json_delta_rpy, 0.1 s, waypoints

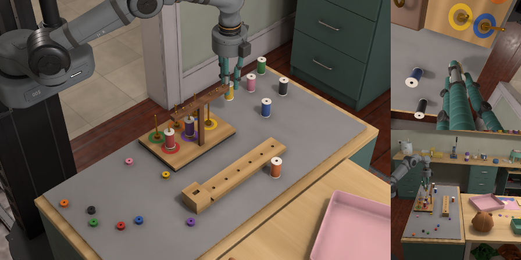R 437 459 109, 1 1 -100, -49 -87 -1, 27. Camera 1376 -485 1136, -56 48 -67, 66 75 -2

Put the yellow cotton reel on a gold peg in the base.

{"arm": {"position": {"x": 11.5, "y": -62.5, "z": 67.8}, "rotation": {"roll": -1.0, "pitch": 0.4, "yaw": 0.0}, "grip": 0.19}}
